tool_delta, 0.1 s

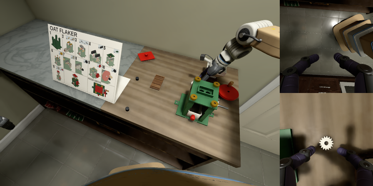R 324 521 474, -25 96 15, 53 0 85, 44, tips 0 -30 146, 0 30 146. L -363 316 136, 0 100 0, 95 0 -30, 30, tips 0 24 146, 0 -23 146. Base. Camera 571, 0 80 60, 100 0 0

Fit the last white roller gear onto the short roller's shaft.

R501500523499501499499t500500500i500500500 L500500500500500500499t500500500i500500500 B500500500
